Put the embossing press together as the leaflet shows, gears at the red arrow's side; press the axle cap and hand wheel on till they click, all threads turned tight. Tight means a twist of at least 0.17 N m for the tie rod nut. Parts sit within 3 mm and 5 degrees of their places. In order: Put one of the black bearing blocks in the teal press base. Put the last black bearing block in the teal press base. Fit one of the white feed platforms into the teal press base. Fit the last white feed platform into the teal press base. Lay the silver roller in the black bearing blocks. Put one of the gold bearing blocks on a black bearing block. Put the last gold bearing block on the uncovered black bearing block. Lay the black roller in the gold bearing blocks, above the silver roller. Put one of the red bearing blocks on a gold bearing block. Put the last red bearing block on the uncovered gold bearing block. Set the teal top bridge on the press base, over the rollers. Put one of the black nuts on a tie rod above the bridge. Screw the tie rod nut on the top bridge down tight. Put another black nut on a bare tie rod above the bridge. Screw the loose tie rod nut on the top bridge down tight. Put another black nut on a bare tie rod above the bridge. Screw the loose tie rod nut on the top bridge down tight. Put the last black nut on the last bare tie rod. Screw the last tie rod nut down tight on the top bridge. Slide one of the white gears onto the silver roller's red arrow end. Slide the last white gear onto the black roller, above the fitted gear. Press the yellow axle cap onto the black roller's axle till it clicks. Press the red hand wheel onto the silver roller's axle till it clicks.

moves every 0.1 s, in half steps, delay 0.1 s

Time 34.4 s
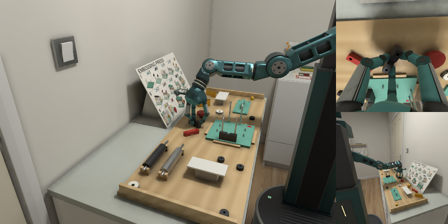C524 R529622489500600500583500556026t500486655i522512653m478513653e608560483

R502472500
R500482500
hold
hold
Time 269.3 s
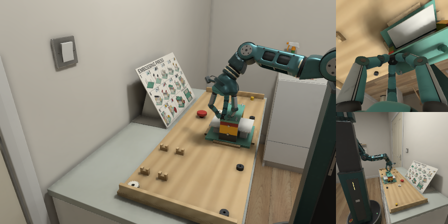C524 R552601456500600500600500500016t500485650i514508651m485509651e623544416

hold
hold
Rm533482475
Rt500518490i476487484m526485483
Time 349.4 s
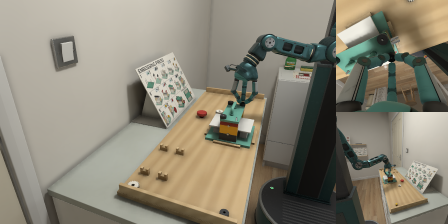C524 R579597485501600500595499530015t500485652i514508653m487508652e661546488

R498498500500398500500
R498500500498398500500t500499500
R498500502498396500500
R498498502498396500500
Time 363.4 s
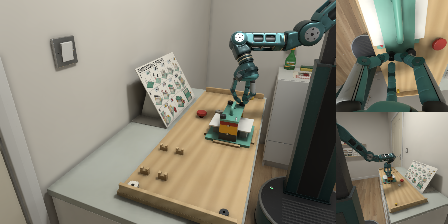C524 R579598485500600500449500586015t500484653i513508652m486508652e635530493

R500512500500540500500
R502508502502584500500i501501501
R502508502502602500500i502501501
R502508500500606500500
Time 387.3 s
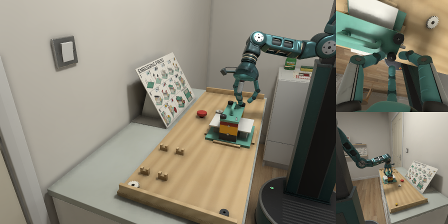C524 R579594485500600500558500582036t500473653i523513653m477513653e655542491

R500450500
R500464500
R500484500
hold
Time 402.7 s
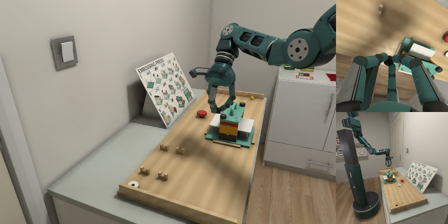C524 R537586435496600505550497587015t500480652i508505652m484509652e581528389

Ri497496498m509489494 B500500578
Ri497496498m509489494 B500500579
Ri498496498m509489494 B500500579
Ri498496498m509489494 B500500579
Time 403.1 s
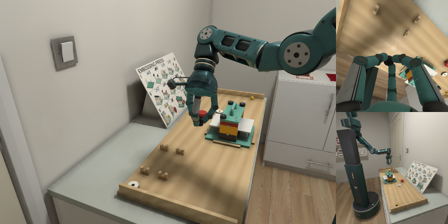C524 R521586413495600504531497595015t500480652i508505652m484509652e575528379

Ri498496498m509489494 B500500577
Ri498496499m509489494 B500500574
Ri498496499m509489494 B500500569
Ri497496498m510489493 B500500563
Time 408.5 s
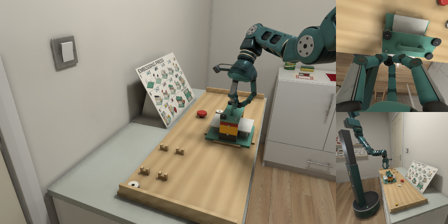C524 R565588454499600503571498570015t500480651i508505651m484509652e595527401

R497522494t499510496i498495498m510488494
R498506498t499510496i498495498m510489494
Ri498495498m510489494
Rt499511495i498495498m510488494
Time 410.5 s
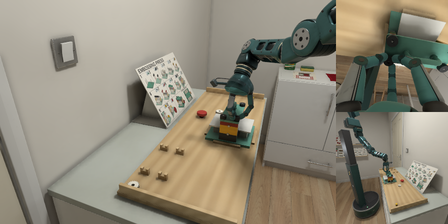C524 R564599452500600500571500571015t500480652i507504652m484509652e593523404

R504500500500538500500t499512494i498494497m511487492
R504502500500540500500t499512494i498494497m511487492
R502502500500538500500t499511495i498494498m512487493
R502500500500538500500t499511495i498494498m511487493
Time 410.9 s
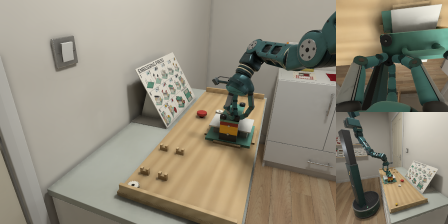C524 R564600452500600500589500545015t500480651i508504651m484509652e596530397

R502500500500538500500t499511495i497494498m511487493
R502500498500538502500t499511495i497494497m511487492
R502500498500538502500t499511495i497494497m511487492
R502498498500536500500t499511495i497494497m511487493
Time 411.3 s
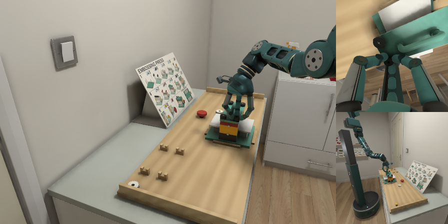C524 R565600452499600500599501517015t500480652i508504652m484509652e598535392

R500498498500522500500t499511495i497494497m511487493
Rt499511495i497494497m511487493
Rt499511495i497494497m511487493
Rt499511495i497494497m511487493
Rt499509496i498495498m509491495
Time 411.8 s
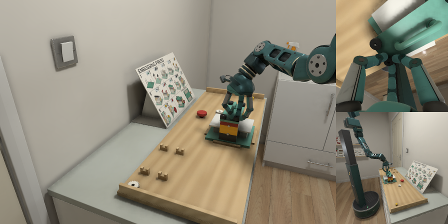C524 R565600452499600500600501508015t500480652i508505652m484509652e599537390

Rt500503499i499498500m503497499
R498494498t500499500i501500500m499500500
R495484491t500499500i501501500
R491478487t500498499i502501499m499501499
R495484489t500498500
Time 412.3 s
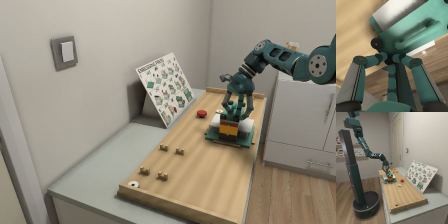C524 R564597451499600500600501508019t500479652i510506652m482510653e599537388

Rt500499500i504502500
R500500498t500501501i509505501
Rm499500501
R500500502500494500500i501501501m501499501
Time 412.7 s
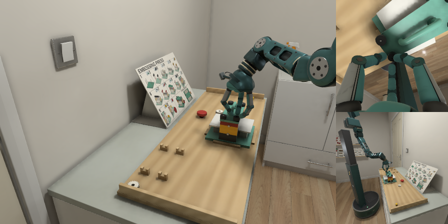C524 R564596450499600500600501508023t500478652i515508652m482510652e599538388

R500500502500464500500t500505500m503498500
R500500500500432500500m505497500
R500500500500416500500t500505500
R500500500500414500500t500502499i495497498m504498498
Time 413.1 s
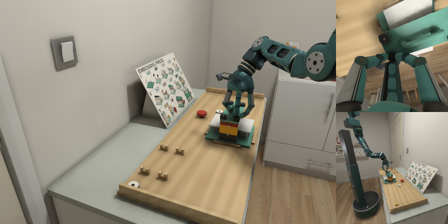C524 R564596450499600500591500542018t500482652i515508653m485509653e597532395

R500498500500414500500t500501500i499500500m501499500
R500500500500420500500
R498508500500450500500
R500514498500490500500
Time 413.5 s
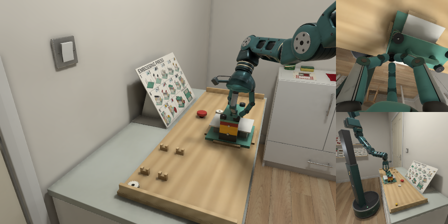C524 R564597450499600500551500586015t500484652i513507653m486508652e592522405

R500510500500544498500
R500508500500590498500
R498508498500608500500
R498508498500612502500t500501500m499501501
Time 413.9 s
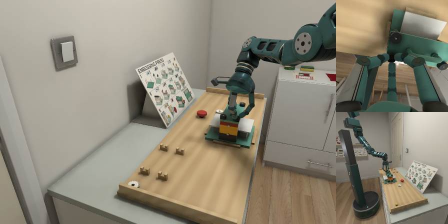C524 R564598451501600500581499559015t500483652i513508653m487507652e596531396

R498508498500612502500i501500499
R498508498502612502500
R498508498502612502500
R498508498502612502500m498501501
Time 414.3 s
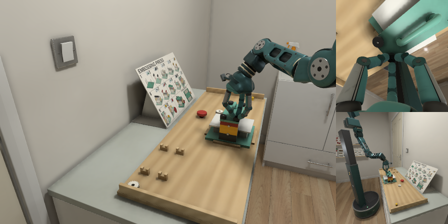C524 R564598450501600500598499480015t500484652i514508652m487507652e599541382

R498506500502610500500t500501500i500500501m498501502
R498504500502604500500
R500498500502568502500
R500490500502520502500
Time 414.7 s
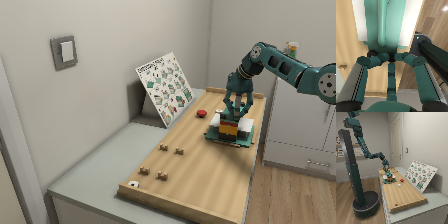C524 R564598450500600500557500418017t500485652i515508653m485509653e598544374

R500490500500466500500m501499499
R500494500500422500500
R500498500500400500500
R500500500500392500500t500499500
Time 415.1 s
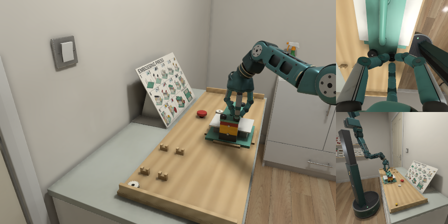C524 R564596450500600500575500434015t500485652i514508653m486508653e599544376

R500498502500390502500
R500498504500390502500
R500500502500390502500
R500500502498390500500
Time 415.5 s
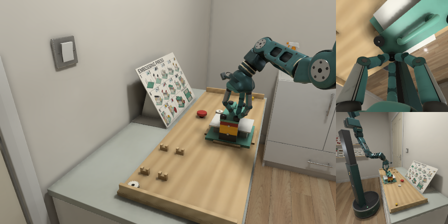C524 R564596450500600501598500522016t500484652i514508653m486508653e598535392

R500498502498392500500
R498498500500394500500
R498506498500428500500
R500512498
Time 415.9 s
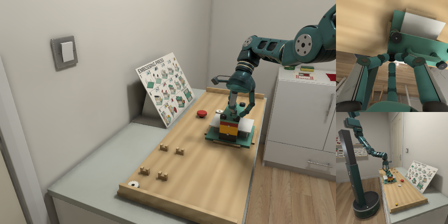C524 R564597450500600500559500581016t500484652i514508653m486508653e593525402

R500512500500532500500
R500508500500582500500
R500506498500606500500
R500506498500612500500t500501500
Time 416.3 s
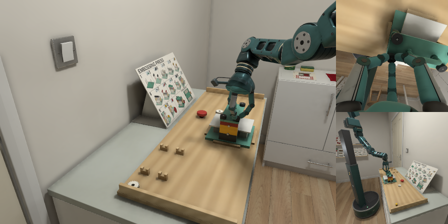C524 R564598451500600500572500570016t500483653i514508653m486508652e594527401

R498506498500614500500
R498506498500612502500t500502500i499500499
R498506498502612502500
R498506498502612500500
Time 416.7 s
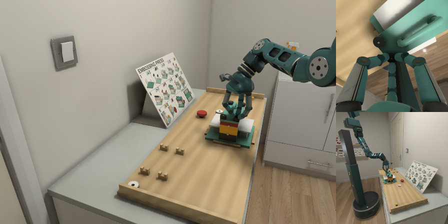C524 R564598450500600499599499484016t500483653i514508653m486508652e599541383

R498506498502610500500t500502499
R498506498502608500500
R498500500502576502500m499500501
R498492500
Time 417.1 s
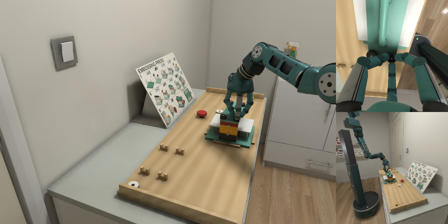C524 R564598450500600500558499419015t500484653i514508652m487508652e598544375

R498490500502476500500
R500494500502428500500
R500496500500402500500t500499500
R500498502500394500500
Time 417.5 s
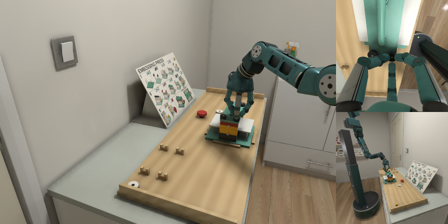C524 R564597450500600500579500439015t500485652i514508652m486508653e599543378

R500498504500392502500
R500500502500390502500
R500500502500390500500
R500498502500390500500
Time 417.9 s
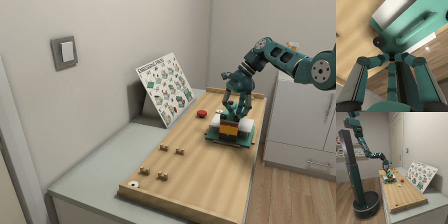C524 R564597450500600501598500517016t500484652i514508652m486508653e598536391

R500498500498390500500
R500500500498392500500
R498504500498420500500
R498512500498464500500
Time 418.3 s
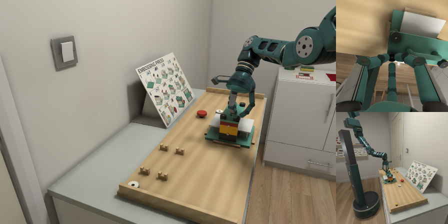C524 R564597450500600500556500583016t500484652i514508652m486508653e592523404

R500512500500520500500
R502506500502574500500m501500500
R502506498502604500500i500500501
R500506498500612500500
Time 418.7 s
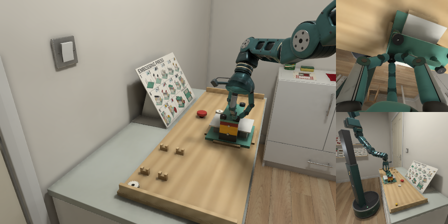C524 R564598451500600500576500565016t500483652i514508652m486508653e596530398

R500506498500612500500t500501500
R500506498500612502500m501499499
R498506498500612502500
R498506498500612500500
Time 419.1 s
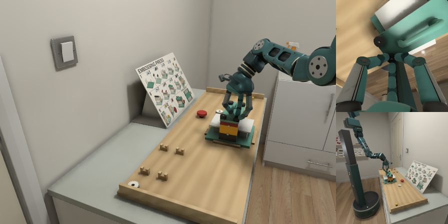C524 R564598451500600500599500488016t500483652i514508653m486508653e599540383

R498506498502612500500
R498506498502610500500
R498504498502584502500t500502501m502499500
R498504500504540502500
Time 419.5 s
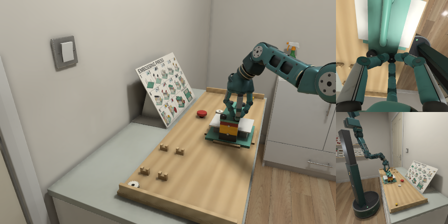C524 R564598450501600499566499425016t500484652i514508653m486508652e598544376

Rt500502500
R498506500500502500500i499499499
hold
Rt500500499
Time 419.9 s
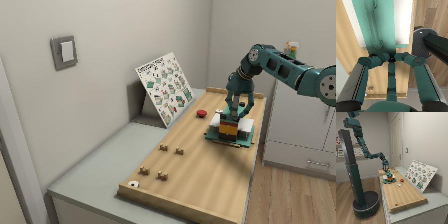C524 R564598450500600501553501415016t500485653i514508653m486508653e598544374

R498500498m503498499
R500492498i498499499
R500490500500478500500
R500492500500436500500m501500499
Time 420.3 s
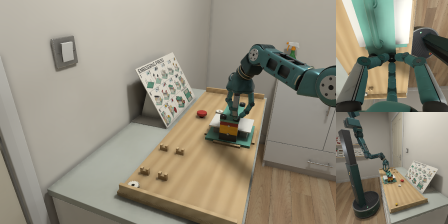C524 R564597450500600500555500416014t500484652i514508652m488507652e598544374

R500496500500406500500i500500501m499501500
R500498502500394502500
R500500502500390502500
R500500502500390502500
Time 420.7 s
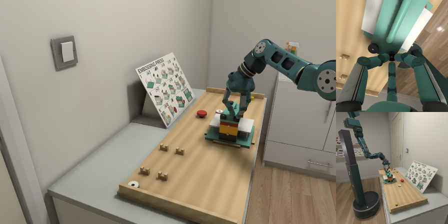C524 R564597450500600500596500472014t500485652i513508653m487507652e599540383

R500500502500390500500
R500498502498390500500
R500498500498392500500
R500498500500392500500
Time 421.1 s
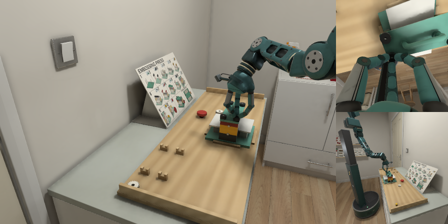C524 R564597450500600500585500552014t500485652i513508653m487507652e596530398

R498504500498412500500
R498510500498454500500
R500512500500508500500
R500510500500564500500m499501501
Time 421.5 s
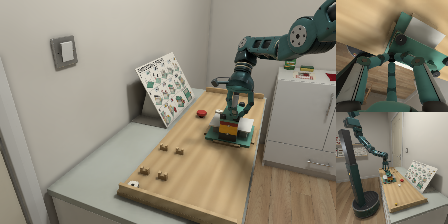C524 R564598450500600500550501587014t500485652i513508653m487507652e592523405

R500510498500600500500
R500510498500610500500
R498508498500612500500t500500501m498501502
R498508498500614500500t500499501m498501502
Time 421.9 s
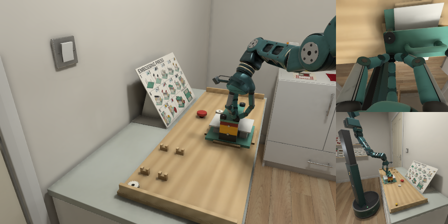C524 R564598450500600500594500533014t500485652i514508653m487507652e598535391

R500508498502614500500i500500499
R500508498502612500500
R498508498502610502500
R500506498502608500500
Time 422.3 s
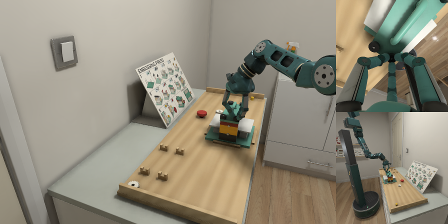C524 R564598450501600499588499452015t500484653i514508652m486508653e599543378

R498502498502592500500
R498496500502550500500m499500500
R498490500502500500500
R500492500502446500500m500500499
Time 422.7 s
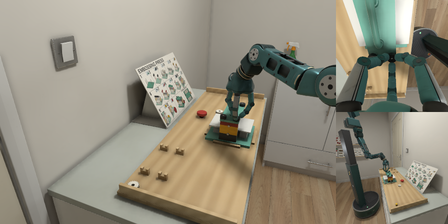C524 R564597450501600500554499416016t500484653i514508652m485509653e598544374

R502496500500410502500m501500499
R500498500500396502500
R500498502500392502500
R500500502500390500500
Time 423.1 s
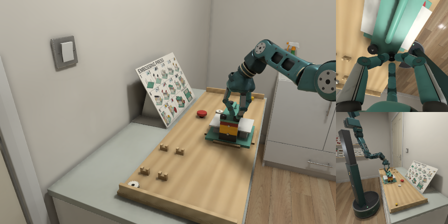C524 R564597450500600500595500468016t500484653i514508652m486508652e599541383

R500500502500390500500
R498500502500390502500
R500498502498390502500
R500498500498390500500
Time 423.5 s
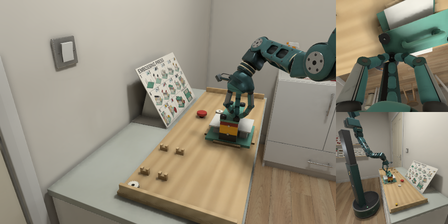C524 R564597450500600501587500549016t500484653i514508652m486508652e596530397

R500500500500406500500
R498508500500446500500
R498514500500496500500
R500510500500554498500
